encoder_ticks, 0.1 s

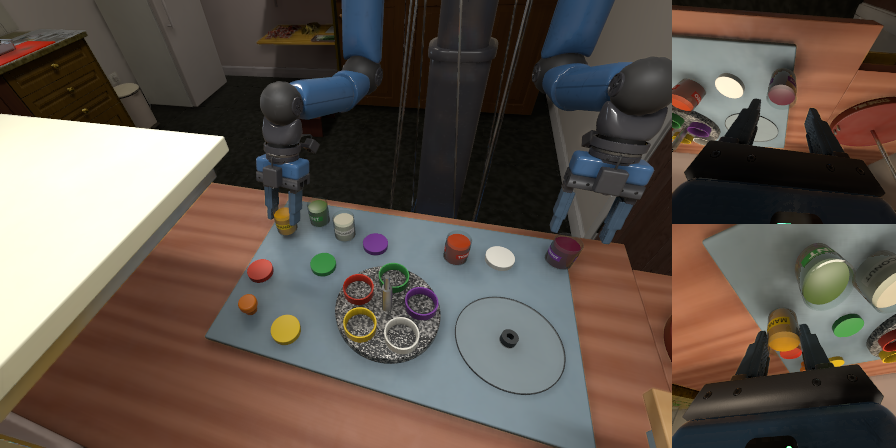R joints 12 -1 111 1 -90 -5, 490 -295 69, 34 -4 -94, 11 99 -1, 43. L joints 8 -9 125 5 -96 -14, 434 244 99, 34 -4 -94, 13 99 0, 63. Torso joints 785. Base. Camera 920 16 553, -64 -29 -72, -31 94 -10
2181,2035,3312,2065,1024,1992,43,2137,1944,3467,2107,953,1892,63,785,0,0,2048

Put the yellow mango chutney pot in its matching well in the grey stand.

2107,2086,3282,2041,1004,2058,37,2138,1945,3466,2107,953,1891,63,785,0,0,2048
